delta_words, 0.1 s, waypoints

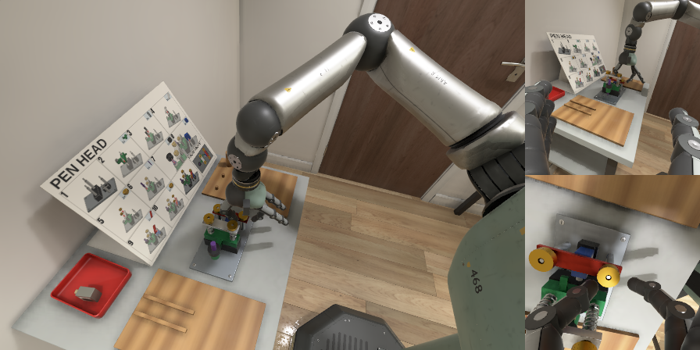R -10 556 346, -1 100 0, 100 1 7, 33, tips 0 -25 145, 23 102 130, 0 25 147, -23 103 129. L -51 418 -139, -7 7 100, 100 -6 8, 126, tips 0 76 145, 23 -74 147, 0 -74 147, -23 -74 147. Base. Camera 642, 5 74 67, 100 -7 0

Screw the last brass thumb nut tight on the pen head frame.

R right 11 away 32 tipaway 0 open 1t500499500m500500500r500499500 L right 1 up 1 away 1 cw 1 B500500500
